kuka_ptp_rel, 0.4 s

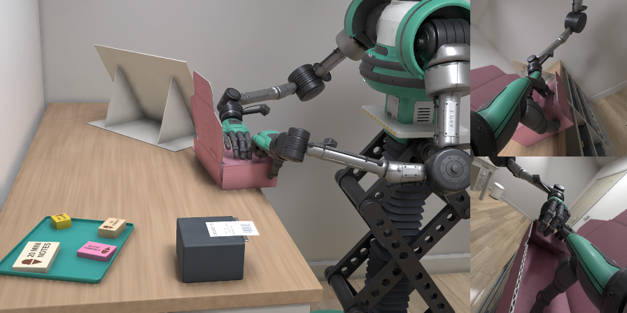R joints 35 30 -49 86 101 -58 -72, 433 16 891, -1 43 -90, -3 90 43, 96, tips 15 -37 105, 21 129 107, 4 130 109, -13 131 104, -31 125 83. L joints 0 29 -10 110 91 -67 -70, 376 81 920, 11 -52 -85, -16 83 -53, 61, tips 15 -9 124, 24 -86 125, 6 -85 125, -10 -40 65, -21 -39 59. Torso joints 334. Base. Camera 652 1472 1403, -13 -94 -31, -99 12 5

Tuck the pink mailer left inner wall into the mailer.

R: PTP_REL {A1 -0.03, A2 0.07, A3 -0.04, A4 0.11, A5 0.04, A6 0.00, A7 0.18}
R: SET_index({index_x -0.1, index_y 1.4, index_z -1.5})
R: SET_middle({middle_x 0.4, middle_y 0.8, middle_z -1.1})
L: PTP_REL {A1 0.81, A2 0.73, A3 -1.14, A4 0.88, A5 -2.71, A6 0.17, A7 2.88}
L: GRIP(42.6)
L: SET_thumb({thumb_x 0.0, thumb_y -2.8, thumb_z 0.0})
L: SET_index({index_x 0.0, index_y 4.3, index_z 0.0})
L: SET_middle({middle_x 0.1, middle_y 4.1, middle_z -0.1})
L: SET_ring({ring_x 0.0, ring_y 0.3, ring_z -1.8})
L: SET_little({little_x 0.3, little_y -1.0, little_z -1.4})
